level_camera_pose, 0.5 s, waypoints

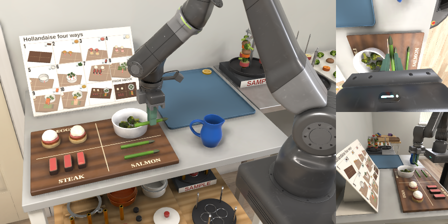R -36 594 851, 1 100 0, 38 0 -92, 12. Base. Camera 696, 1 55 83, 100 -3 0
R491648463501600500538500408012 B500500500

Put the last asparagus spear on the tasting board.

R482659449501600500537500407011
